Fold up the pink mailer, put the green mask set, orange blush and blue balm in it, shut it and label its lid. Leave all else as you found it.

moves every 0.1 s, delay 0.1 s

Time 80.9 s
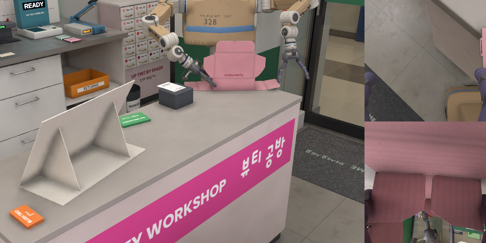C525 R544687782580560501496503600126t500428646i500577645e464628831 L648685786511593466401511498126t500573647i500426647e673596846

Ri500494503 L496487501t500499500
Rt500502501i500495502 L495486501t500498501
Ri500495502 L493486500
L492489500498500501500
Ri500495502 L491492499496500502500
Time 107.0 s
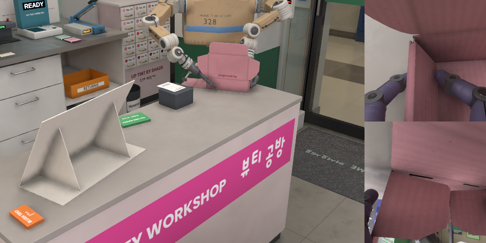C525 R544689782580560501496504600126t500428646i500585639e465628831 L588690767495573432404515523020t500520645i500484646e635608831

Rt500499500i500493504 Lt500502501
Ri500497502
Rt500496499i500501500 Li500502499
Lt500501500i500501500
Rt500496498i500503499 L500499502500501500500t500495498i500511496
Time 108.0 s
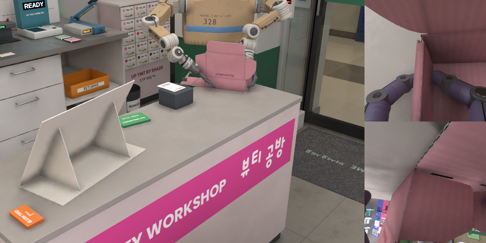C525 R545689782580560501496504600126t500421644i500584640e465628831 L587690767495573431405518526004t500515643i500494642e635608831

Rt500499499 L505497501499500505500t500493498i500508498
L504496500500500507500
L503497500501501507500t500491497i500511496
Ri500499500 L502498501500500507500
L501499502499500506500
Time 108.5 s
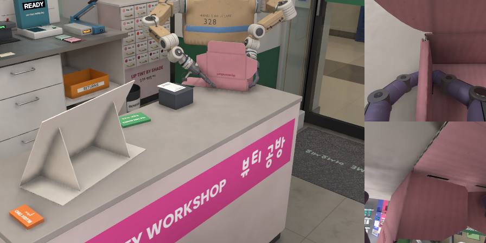C525 R545689782580560501496504600126t500419642i500581643e465628831 L589689767487572431404508527005t500515644i500494644e642608832

L500501502496500506500t500489496
L501502501494500504500t500488495i500514494
L501502502493501501500t500489496i500512495
L501503502493501500500t500487494i500516492
L501504502494500501500t500488495i500514494
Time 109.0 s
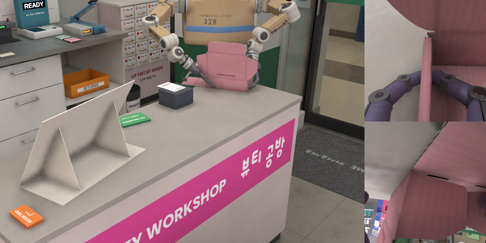C525 R545689782580560501496504600126t500419642i500581643e465628831 L589690767482565426404503527004t500515645i500494644e647611833

L501505502497500500500t500487494i500516493
L501507502499500498500t500484492i500519490
L501507502499500497500t500481491i500523488
Lt500479489i500526484
Lt500476488i500529482
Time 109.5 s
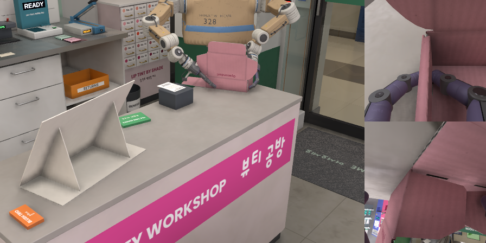C525 R545689782580560501496504600126t500419642i500580643e465628831 L589691767483562424404506526003t500514644i500494644e646612833

Lt500475486i500530480
hold
L501507502499500499500t500487495i500517492
L501506502499500498500t500501500i500501500
L501507502t500503500i500498500
L500508502t500504500i500496500
L500507502498500499500t500504500i500496500
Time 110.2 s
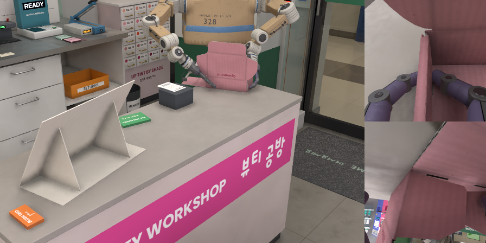C525 R545689782580560501496504600126t500419642i500580643e465628831 L589691767484562424404508527006t500516645i500493644e645612833

L500507502
L501507502
L502508502t500503501
Lt500504502
Lt500505502
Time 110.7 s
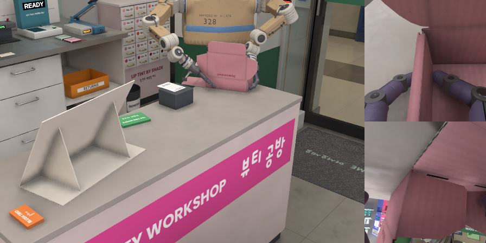C525 R545689782580560501496504600126t500419642i500580643e465628831 L588692767485562423404509526011t500517643i500489645e644613832

hold
Lt500506502
hold
R498497501t500494496i500506496 L502506502t500506503i500500502
R494493501 L501502502
R488489501 L500501502i500501502
R480485501 L500501502i500504501
R474482502 Lt500504501i500505500
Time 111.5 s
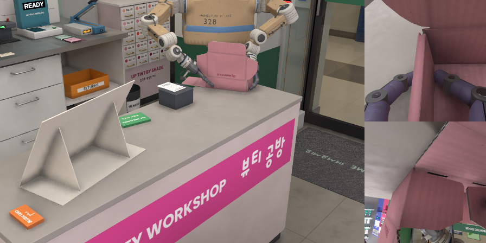C525 R542687782580560501496504600126t500414639i500585639e463627832 L588691767485562423404509526014t500519645i500488646e644613832

R472479502 Li500506500
R473482501498497502500 L501502502499500500500t500497499i500506497
R479489501495492506500 L502502503499498500500t500488496i500517491
R484493500492488509500 L505502504499496500500t500480492i500527483
R486494500491487511500 L507502506499494500500t500480492i500529482
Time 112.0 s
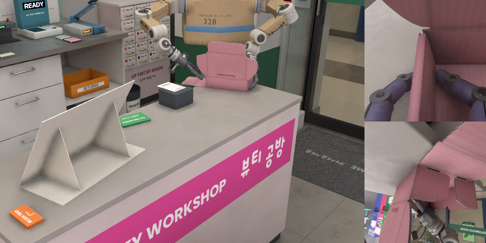C525 R527679781578563502491507599126t500413638i500586639e456619834 L588691767486562423404510525010t500519645i500492647e644613832

R485494501491487511500 L508501507499491500500i500526484
R485494501492487510500 L508500508500490500500
R485495501492487510500 L508500508500490500500
R485495501491487511500 L508500508500489500500
R486494501491487511500 L508500508500489499500
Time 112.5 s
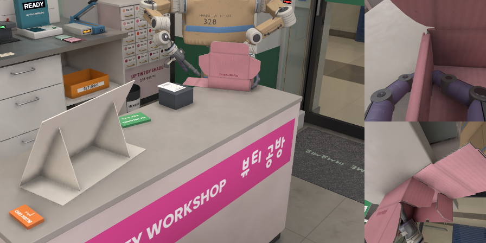C525 R518677781563577508464519591126t500413638i500586639e462607830 L592692770498561421401509510003t500515644i500495645e642617832

R487494501491487510500 L507500508500490499500
R488495501491487510500 L505500507500492500500
R489495501491487511500 L504500505500494500500
R493496502493490508500 L503500504500496499500
R497497502497496504500
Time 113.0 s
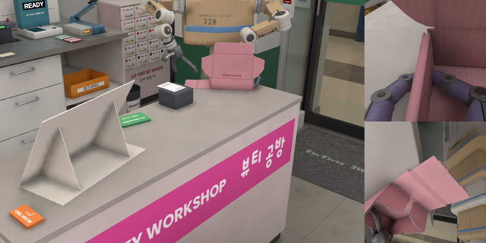C525 R510675780545589507439525575126t500413638i500586639e465598830 L595692773510561422401509494003t500515644i500495645e637622832

hold
hold
hold
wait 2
R502499503
hold
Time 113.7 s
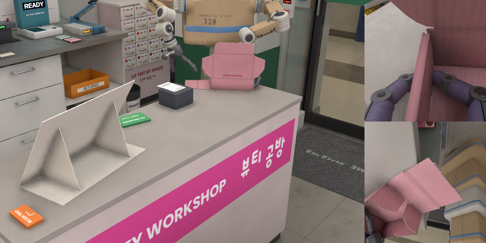C525 R509674780542591506436524573126t500413638i500586639e466596830 L595692773512561422401510493003t500515644i500495645e636622832

hold
hold
R499498503498497502500 L501500503500504501500t500492497i500514493
R498497505496495505500 L500499503500509503500t500501500i500501500
R498496506496495506500 L499499503501511503500t500502500i500498500
R497496506496494506500 L499498503501511503500t500504500i500496500
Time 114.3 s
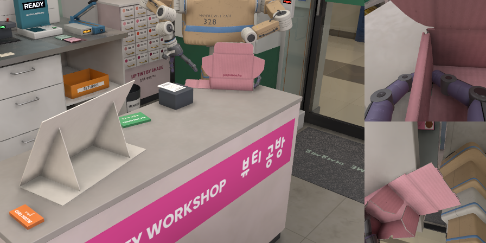C525 R508674781538592505432524569126t500413638i500586639e465595831 L595692773506561421400508499005t500515644i500494646e640620832

R495496506494492507500 L500495504503507502500t500511501i500484500
R494496508493490509500 L501492505506503500500t500522501i500474499
R494495509492489510500 L500483506511500499500t500523501i500474499
R494495509492489511500 L501475507515499499500t500520500i500486500
R494495509492490511500 L502469509517499498500t500512500i500497501
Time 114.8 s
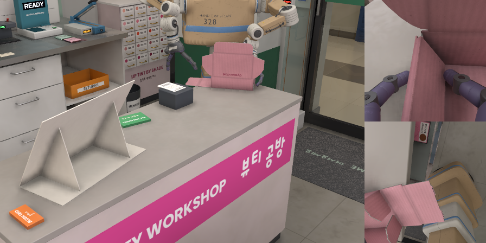C525 R505673784524597499419521555126t500413638i500586639e463590833 L594688775497569427401505509048t500536645i500471646e645614833

R494495509492490510500 L503467511518499498500
R494495508492489510500 L507469512517498498500t500497501e494466503
R494495508492489511500 L512474510516498498500t500491501e495465505
R494495509492489511500 L516484508515499499500t500490501i500501500e498473505
R494495509492489510500 L516495506512500499500t500492500
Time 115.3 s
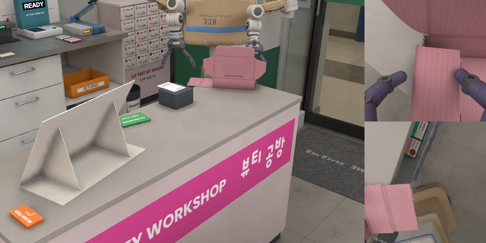C525 R500671787506599486407510534126t500413638i500586639e462584836 L597673780501588452401506509060t500544646i500468647e644596834

R494495508492489510500 L512502503509500499500t500495500
R494496509492489511500 L507506502506499499500t500496499
R493496509492490511500e506490503 L504509502
R494496508493490510500 L503511502
R497497505496494506500 L503512502
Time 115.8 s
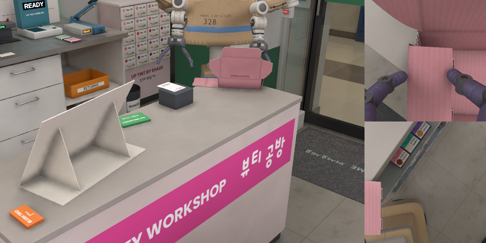C525 R496669791491595471401495514126t500413638i500586639e463578839 L602674782501594465401505509051t500536646i500469647e644594834

R500498503 L504512502501500499500
Lt500497501
R502498500500500500500 L505508501
L504502502
R501499501 L503495502500500496500t500495501
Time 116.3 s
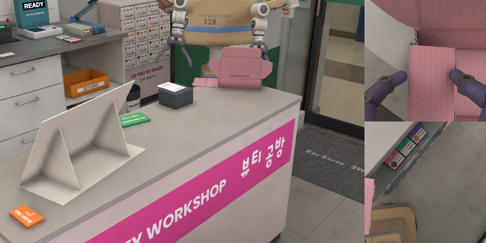C525 R495668792488593467401490509126t500413638i500586639e464577839 L602676782499594465400503509054t500539645i500469647e645596834

L498491502498500494500t500495501e482488500
L491490503496500492500e473485500
L482497504496500494500e471493499
L477507504498500497500e472505497
L481521503t500501500
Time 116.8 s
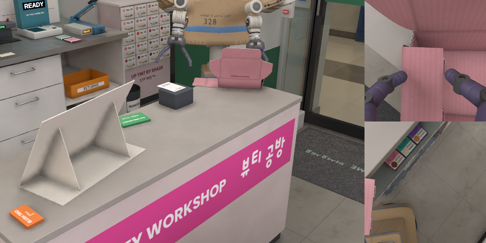C525 R495669792488593467401490509126t500413638i500586639e463577839 L598673783507592462401511509049t500534647i500469647e637591834

L487534503t500498500
L494541502
L500540502i500487507
L502499500500500500500t500498499
L503497500i500483515
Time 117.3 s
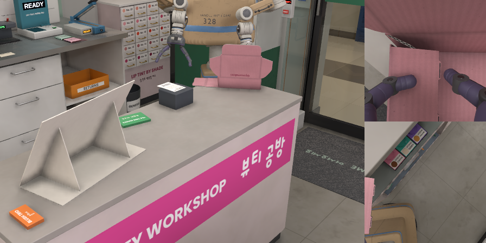C525 R495668793488593467401490509126t500413638i500586639e464577839 L591680783510591459401515508034t500532647i500482634e627596833

Li500480511
Li500482507
Li500481506
L505506501i500481504
L505505501i500481503
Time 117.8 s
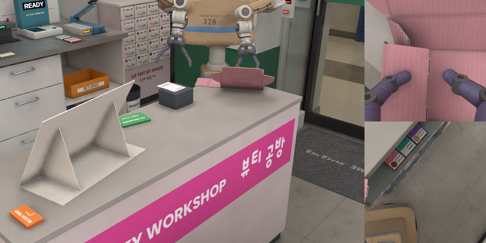C525 R495669792488593467401490509126t500413638i500586639e464577839 L590678782511591459402516508041t500531646i500474647e627595833

L505504501i500480503
L504503501
L502502501
L501500502i500500499
L501500502i500504499
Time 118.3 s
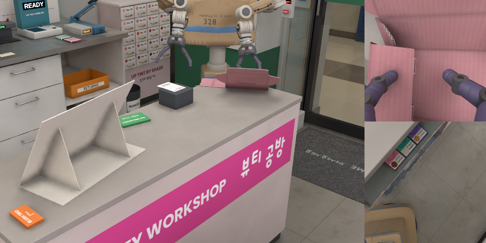C525 R495669792488594467401490509126t500413638i500586639e464577839 L591678782511591460402516508059t500531646i500455650e627595833

L501500502i500508499
Li500511499
Li500512498
Li500512498
Li500510498
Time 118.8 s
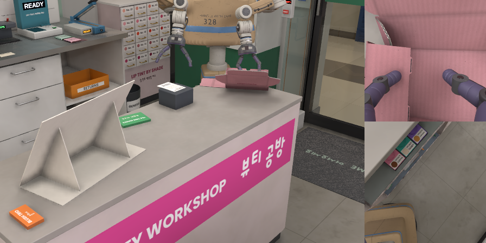C525 R495669792488593467401490509126t500413638i500586639e463577839 L591678782511591460402515508052t500531646i500462648e627594833

Li500508498
hold
hold
L501499501
Li500498501
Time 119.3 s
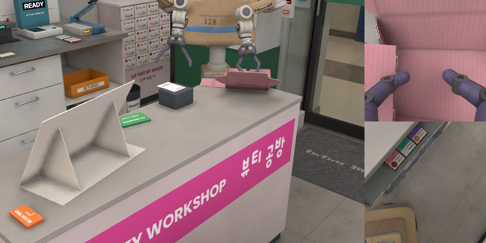C525 R495669792488594467401490509126t500413638i500586639e463577839 L591678782510591460401515508042t500531646i500473645e627595833

Li500497501
Li500497501
hold
hold
Li500499500
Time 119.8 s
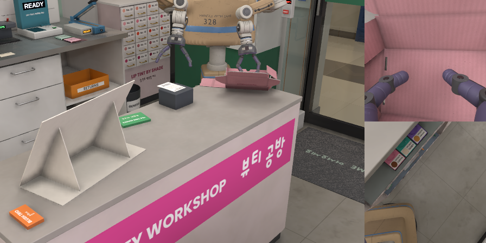C525 R495669792488594467401490509126t500413638i500586639e463577839 L591678782510591460401515508044t500531646i500470646e628595833

hold
R502499501501502499500t500491493i500509494 L501502502499501502500
R506500499504507495500t500485488i500516490 L500512505498503506500
R511500496507511491500 L498522508496505510500
R513501495508513490500 L498525509495506511500
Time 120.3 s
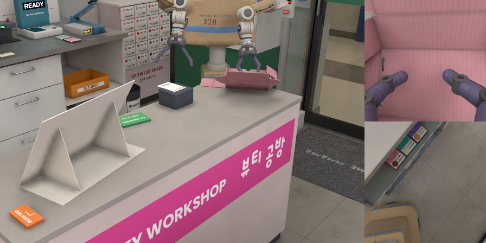C525 R496669792489595470401493513126t500406633i500593635e464578839 L591681783506591459401511510045t500531646i500470646e631596833

R512501496508513490500 L498523508496506509500
R512501497509513489500i500501499 L499517506498503506500
R511501496509513489500 L499511503
R511501496508513489500 L497505501
R512502496508513489500 L494503500501499500500
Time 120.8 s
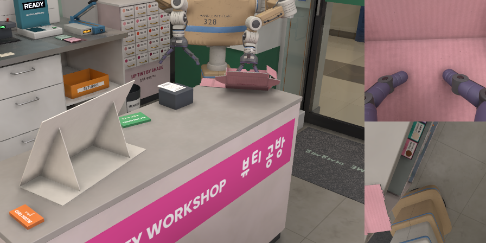C525 R503670789503599487407508537126t500398626i500602629e465582836 L589691785491588453401499516045t500531646i500469646e641604832

R511502496508513490500 L490503498501497500500
R511502495508513490500 L486503497501496501500t500499500
R511502496508513490500 L482503497501496501500t500494499i500511499
R511503496508513490500 L480503497500495501500t500489497i500520496
R511503496508513489500 L479503497500495502500t500486496i500527494
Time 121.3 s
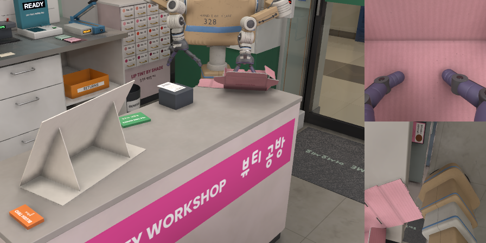C525 R510672787523597501424517563126t500398626i500602629e466590832 L583691783495588453400500510044t500527645i500466646e630605831

R511504497508513489500 L479502496501495502500t500491498i500521496
R511504497508513489500 L480500496500494501500t500501501i500506500
R511504497508513490500 L481499497500495500500t500513505i500487505
R512504498508513490500 L484499497500496500500t500521506i500481505
R512506498508513489500 L487500498500496500500t500521505i500482504
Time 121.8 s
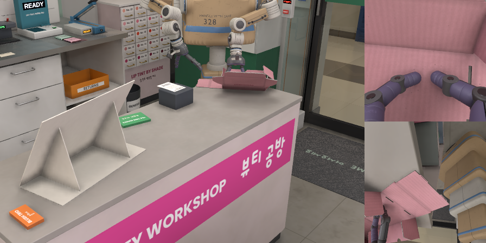C525 R516675784541591507444519581126t500398626i500602629e465597830 L573692781499588453400499501015t500517642i500485643e619607832

R511507496508514489500 L491501499500497500500t500519503i500484503
R512506496508514489500 L494502500500498500500t500515502i500487502
R512506497509513490500
R512506497508513490500 Lt500502500
R513506497508513489500 L501502501t500496500i500494502
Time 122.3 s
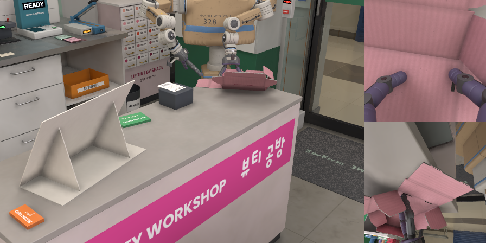C525 R522678782560579509470512594126t500398626i500602629e464607830 L568691780501588453400499496054t500539647i500468646e612608834

R512506498508513489500 Lt500495499
R511506498508513489500 Lt500494499
R510505498507512491500 Lt500495499i500496502
R506502499504507495500
R503500501
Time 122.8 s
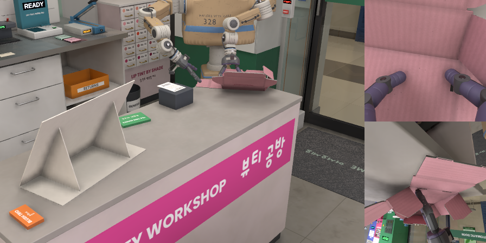C525 R528682780576565504495501600126t500398626i500602629e460619831 L568691780502588453400500496050t500534646i500467646e612608834

Lt500498500i500497502
Li500497502
R504499503 L503500501i500497502
R512500508500503500500 L506494502500502501500i500498502
R520501512500506500500 L512489503500504501500
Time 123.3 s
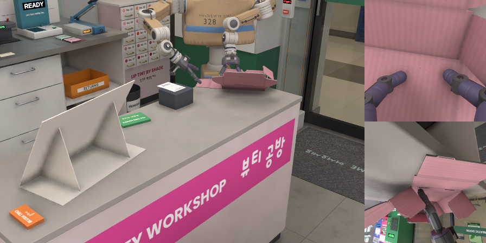C525 R529682780577564503496500600126t500398626i500602629e460620832 L568691780502588453400500496046t500531646i500468647e612608834

R523501514499506500500 L520490505500506501500i500501500
R523501515499506500500 L526495507500508501500i500503499
R522500514500506500500 L528498507500509500500
R522501513500506500500 L526501507501508500500i500502499
R522502512500506500500 L521504506501506500500
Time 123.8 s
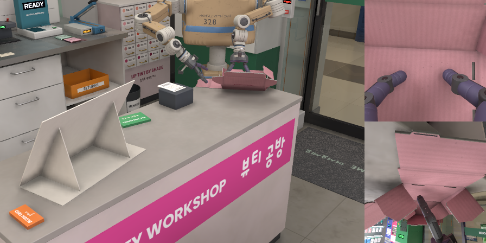C525 R541684786576564494508500600126t500398626i500602629e455626835 L579688782495588453400499509046t500531646i500468647e628604832

R520503510500505500500 L514506505500504500500
R517506507500503500500 L506508503
R515508504 L502509502500501500500
R512509501500501501500
R511509499 Li500500501
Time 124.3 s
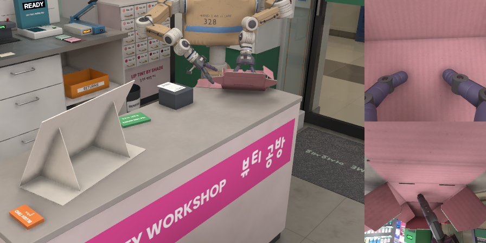C525 R551687790576564489515500599126t500398626i500602629e457631835 L585691783492588453401499515045t500531646i500469646e636605832

R510509498
R509508499
R505504500
hold
hold
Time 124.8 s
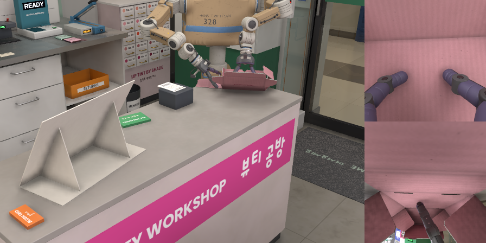C525 R555692789575565488516500599126t500398626i500602629e462633834 L585691783492588453401499515045t500531646i500469646e636605832

Li500500502
Lt500501500
hold
R500498500
hold
R500499500
Li500499502
hold
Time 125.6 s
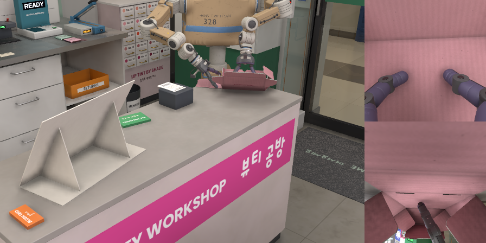C525 R555692789575565488516500599126t500398626i500602629e462633834 L585691783493588453401500515045t500532646i500470646e636605832

R503499501
R508501500 Lt500499500
R513502500 Lt500499501
R514501500500500501500
R512500499 Li500498502
R511499499
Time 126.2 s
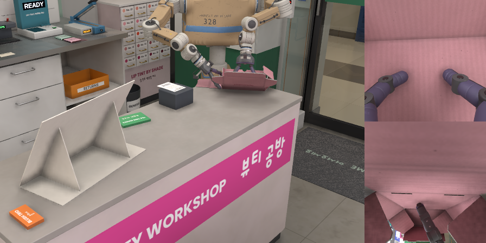C525 R559693788575566488516500599126t500398626i500602629e466634832 L585691784492588453401500515045t500531646i500470646e636605832

R509498499
R508498500
R508498500t500501500
Lt500501500i500499502
Ri500498502
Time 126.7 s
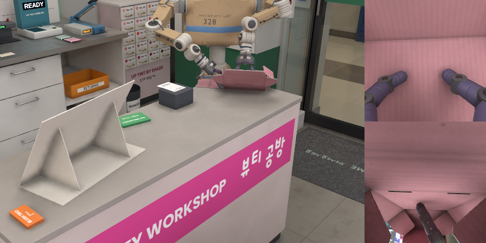C525 R563693788574566488516500599126t500398626i500604627e470634831 L585691783493588453401500515045t500530647i500468647e636605832

Ri500497502 Li500500502
Lt500502500i500500502
R504497501t500509508i500488507 Lt500503499
R504496501500500499500t500510509i500499501 Li500501501
R504494501499500499500t500506505i500495505 Lt500501500
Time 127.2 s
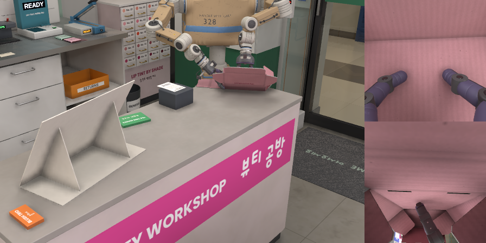C525 R563693788575566489515500599126t500399627i500601630e470634831 L585691783493588453401500515047t500531646i500468647e636605832

R503494501t500509506i500486510 Lt500499500
R503493502499500499500t500515507i500469517
R503493502t500514507i500470516
R503494501499501499500t500515507i500470512 Li500502501
R504494500499501499500t500521510i500466510 Li500503501
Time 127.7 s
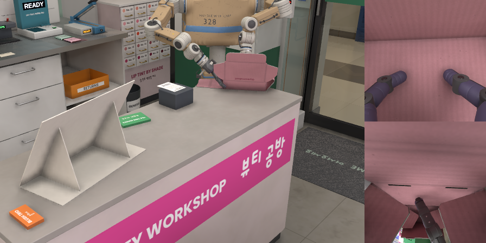C525 R563691788576564488515501599126t500413636i500587639e468634832 L585691783493588453401501515047t500532646i500468647e636605832

R504494500499501499500t500519510e499497500
R504494501499501499500t500520509i500471507e499496499
R503494501499500499500t500525509i500464508 Li500504501
R502493501499500498500t500526508i500463508
R503492501t500527508i500462508
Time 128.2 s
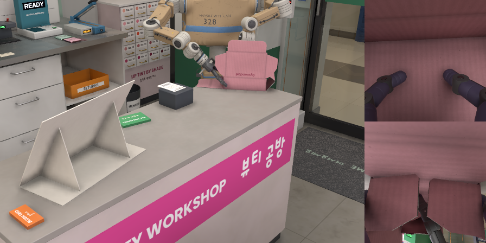C525 R563689789577563487515502599126t500426644i500572645e466633832 L585691783493588453401501515047t500532646i500468647e636605832

R504491501499500498500t500525507i500463507 Li500505500
R503490501t500522506i500466507
R503490502t500517505i500474507 Lt500500501i500506500
R503491502499499498500t500514504i500478506 Li500507500
R503493501t500512504i500481506
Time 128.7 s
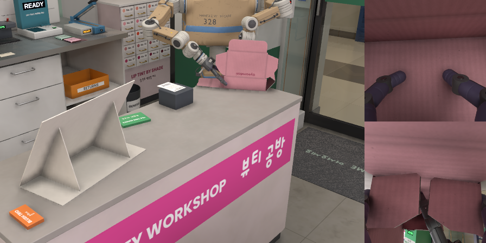C525 R562688789578562486516503599126t500426646i500573646e465633832 L585691783492588453401500515047t500531645i500467647e636605832

R503496501t500511504i500482506 L500508502i500508500
R503497501t500511504i500483505 Lt500501501
R503497501i500482505 Li500509500
Rt500513504i500480505 Lt500501501
Li500510500
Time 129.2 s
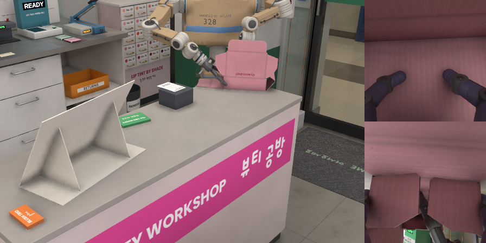C525 R562688789578560486516503599126t500425645i500574646e465634833 L585691783492588453401500516047t500531646i500467647e636605832

Li500510499
Rt500512504i500482505
R503495501t500511504i500483505 L499501502t500510500i500501500
R501497500500500500500 L499484502t500518499i500493500
R499499500t500510504i500484505 L500465502t500521499i500488500
R498500501 L502455502t500509499i500487500
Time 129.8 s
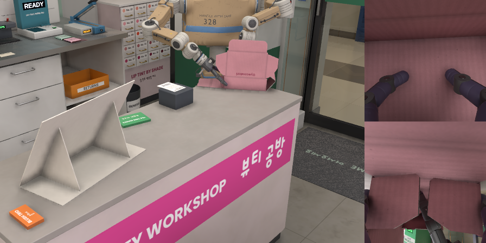C525 R563688788579560486516502599126t500425645i500573646e465634833 L585689783492588454401499516053t500539647i500469647e637603832

L503454503t500499500
Rt500512504i500482505 L504455503499500500500i500495500
R500499501i500480506 L506460502499499502500
R498499500t500513504 L511470500499497505500
R496499499500499500500t500512504 L514482497500495507500
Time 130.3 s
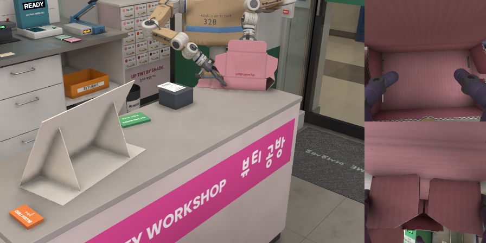C525 R562688788579560486516502599126t500425645i500574646e464634833 L587665784491588453401498515073t500546646i500457647e641589835

R493499497500498500500 L514491496500495508500
R490499496500497500500 L512496497500495507500
R487498495500496500500i500479506 L511499498500496506500
R484498494500495500500t500512504 L511500497500496507500
R484499493500495501500i500478506 L510499497500496507500
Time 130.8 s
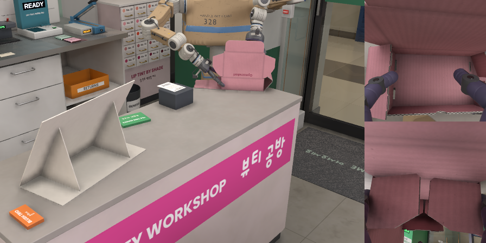C525 R557688786579560490511502599126t500425646i500574646e463632833 L593661782484586451401485507073t500545646i500456647e652589838

R484498493500494501500 L511499498500496506500
R484498494500495500500 L510499498500496506500
R485499494500495500500 L510499497500496506500
R487499495500496500500 L510499498500497506500
R490499496500497500500 L509500498500497506500
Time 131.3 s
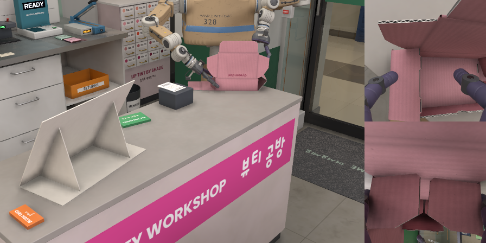C525 R548689782580560498501502600126t500425646i500574646e465629831 L598661780477583450404473499073t500545646i500456647e661593840

R493498498500498500500 L505499500
R496499499
hold
L500499501
R500498502
